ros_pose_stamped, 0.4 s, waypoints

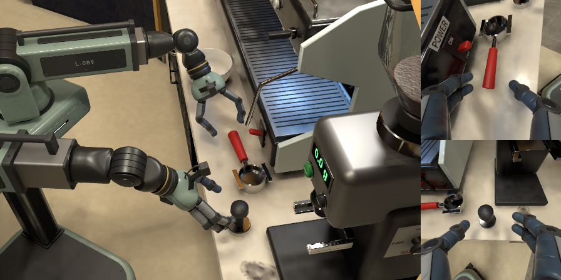R 628 150 121, 53 47 -71, 67 -74 0, 74, tips 0 -46 146, 12 45 147, -12 45 147. L 497 426 66, 59 -17 -79, -62 -72 -31, 62, tips 0 40 145, 12 -39 146, -12 -39 146. Camera 905 -370 936, -35 60 -72, 87 49 -1
right_pose: {position: {x: 0.6280, y: 0.1498, z: 0.1209}, orientation: {x: -0.862, y: -0.333, z: -0.358, w: 0.136}}
right_gripper: {position: 0.0737}
right_thumb: {thumb_x: 0.0000, thumb_y: -0.0459, thumb_z: 0.1456}
right_index: {index_x: 0.0115, index_y: 0.0449, index_z: 0.1466}
right_middle: {middle_x: -0.0115, middle_y: 0.0449, middle_z: 0.1466}
left_pose: {position: {x: 0.4973, y: 0.4257, z: 0.0663}, orientation: {x: -0.871, y: 0.369, z: -0.321, w: 0.041}}
left_gripper: {position: 0.0620}
left_thumb: {thumb_x: 0.0000, thumb_y: 0.0404, thumb_z: 0.1453}
left_index: {index_x: 0.0115, index_y: -0.0387, index_z: 0.1462}
left_middle: {middle_x: -0.0115, middle_y: -0.0387, middle_z: 0.1462}

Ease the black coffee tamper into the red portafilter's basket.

right_pose: {position: {x: 0.6222, y: 0.1632, z: 0.1162}, orientation: {x: -0.865, y: -0.324, z: -0.359, w: 0.134}}
right_gripper: {position: 0.0739}
right_thumb: {thumb_x: 0.0000, thumb_y: -0.0462, thumb_z: 0.1456}
right_index: {index_x: 0.0115, index_y: 0.0453, index_z: 0.1466}
right_middle: {middle_x: -0.0115, middle_y: 0.0453, middle_z: 0.1466}
left_pose: {position: {x: 0.4975, y: 0.4257, z: 0.0662}, orientation: {x: -0.871, y: 0.369, z: -0.321, w: 0.041}}
left_gripper: {position: 0.0625}
left_thumb: {thumb_x: 0.0000, thumb_y: 0.0401, thumb_z: 0.1461}
left_index: {index_x: 0.0115, index_y: -0.0391, index_z: 0.1462}
left_middle: {middle_x: -0.0115, middle_y: -0.0391, middle_z: 0.1462}
